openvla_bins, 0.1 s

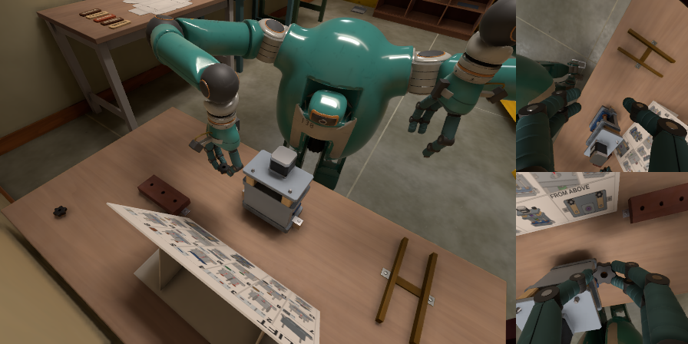R -85 -13 651, -6 65 75, -72 -55 43, 23, tips 0 -20 145, 12 21 147, -12 19 146. L 364 -74 555, -6 65 76, -13 75 -65, 60, tips 0 39 145, 12 -38 146, -12 -38 146. Base. Camera 682, 6 -65 -75

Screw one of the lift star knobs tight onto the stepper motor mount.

142 123 125 129 120 119 15 128 128 128 128 128 128 128 128 128 128 128 128 128 128 128 120 128 128 128 128 128 128 128 128 128 128 128 128
